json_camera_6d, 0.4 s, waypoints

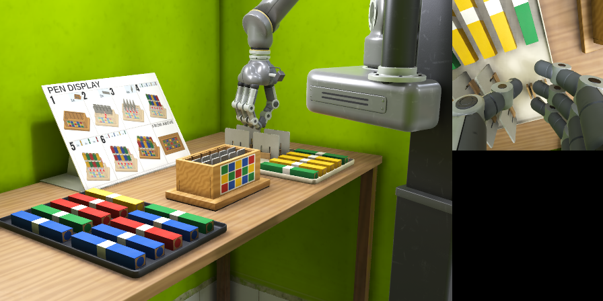R 91 -89 1571, -3 97 23, -84 11 -54, 14, tips 0 -19 176, 30 18 178, 0 17 178, -30 16 178. Base. Camera 433, 0 -97 -24
{"arm": {"position": [0.091, -0.089, 1.571], "rotation": [0.548, 0.210, -0.809, -0.836, 0.107, -0.539], "gripper": 0.014, "thumb": [0.000, -0.019, 0.176], "index": [0.030, 0.018, 0.178], "middle": [0.000, 0.017, 0.178], "ring": [-0.030, 0.016, 0.178]}, "base": [0.000, 0.000, 0.000]}

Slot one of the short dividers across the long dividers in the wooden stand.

{"arm": {"position": [0.120, -0.097, 1.652], "rotation": [0.802, 0.145, -0.579, -0.597, 0.196, -0.778], "gripper": 0.014, "thumb": [0.000, -0.020, 0.176], "index": [0.030, 0.018, 0.179], "middle": [0.000, 0.017, 0.178], "ring": [-0.030, 0.016, 0.178]}, "base": [0.000, 0.000, 0.000]}
